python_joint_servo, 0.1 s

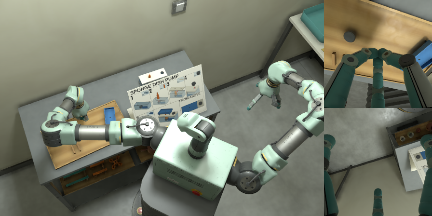R joints 136 24 -142 102 151 -71 -23, 483 -173 1140, 0 0 -100, 0 100 0, 142, tips 0 -82 147, 71 41 147, -71 41 147. L joints 87 122 -114 108 -118 75 -24, 109 626 900, 0 0 -100, 99 17 0, 0, tips 0 8 148, 7 -4 148, -7 -4 148. Torso joints 441. Base. Camera -441 -21 2477, 44 17 -88, 43 -90 4
right.servo_j([2.381, 0.411, -2.471, 1.785, 2.631, -1.240, -0.398])
right.gripper.move(0.142)
right.move_thumb(0.000, -0.082, 0.147)
right.move_index(0.071, 0.041, 0.147)
right.move_middle(-0.071, 0.041, 0.147)
left.servo_j([1.510, 2.126, -1.990, 1.886, -2.064, 1.309, -0.416])
left.gripper.move(0.000)
left.move_thumb(0.000, 0.008, 0.148)
left.move_index(0.007, -0.004, 0.148)
left.move_middle(-0.007, -0.004, 0.148)
torso.move(0.441)
base.move(0.000, 0.000, 0.000)

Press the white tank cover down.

right.servo_j([2.382, 0.411, -2.471, 1.786, 2.631, -1.240, -0.398])
left.servo_j([1.509, 2.130, -1.999, 1.875, -2.056, 1.298, -0.442])
left.move_thumb(0.000, 0.009, 0.144)
left.move_index(0.005, -0.003, 0.142)
left.move_middle(-0.005, -0.002, 0.143)
